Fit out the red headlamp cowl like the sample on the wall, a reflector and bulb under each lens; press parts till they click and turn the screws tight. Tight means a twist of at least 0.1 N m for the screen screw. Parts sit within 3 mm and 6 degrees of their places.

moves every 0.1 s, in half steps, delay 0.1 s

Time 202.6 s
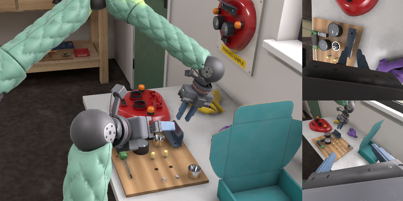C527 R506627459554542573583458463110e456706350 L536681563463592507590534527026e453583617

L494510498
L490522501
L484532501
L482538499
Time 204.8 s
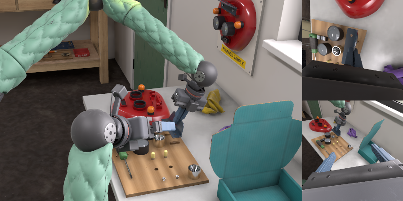C527 R506627459554542573583458463110e456706350 L531684565463593507590534527003e451585621

L481440586500504500500
L476466602500506502500
L476482606502506502500
L474492608502506500500
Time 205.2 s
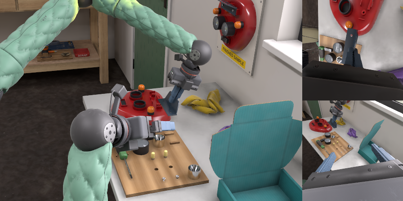C527 R506627459554543573583458463110e456706350 L527673584463593508591535524003e439585631

R498498496 L474496608502506500500
L474500610502506500500
L476502604502506500500
L479510586
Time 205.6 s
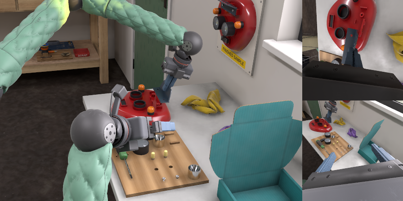C527 R506627459554542573583458463110e455706350 L522673608463593509592534520003e426592643

L483516569502504500500
L489518543
L492516525
L495508508
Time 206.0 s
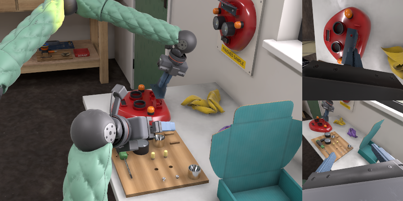C527 R506627459554543573583458463110e455706350 L519678621464593511592534518003e420598649

hold
hold
hold
hold
L498500502496500504500
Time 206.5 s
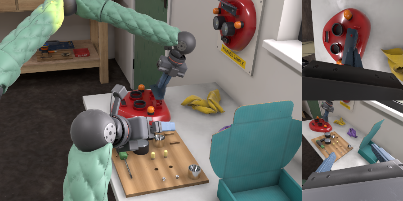C527 R506627459554543573583458463110e455706350 L519679621464592511592534518003e419599650

L496506506493500511500
L497512508489500515500
L496516506489500515500
L496522504
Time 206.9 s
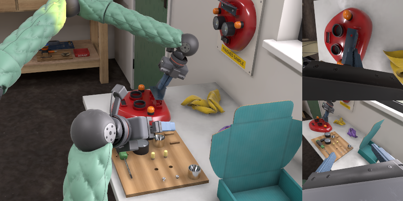C527 R506627459554543573583458463110e455706350 L519681623456590505589543516003e422600649

L496526502498500504500
L496520500
L498512500
L500504502
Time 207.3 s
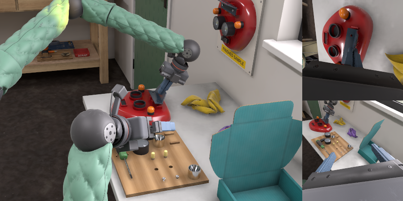C527 R506627459554543573583458463110e455706350 L519687623453588504588546515003e425602648

L500498504
L502496506
L502496506500500498500
L500496502504500494500
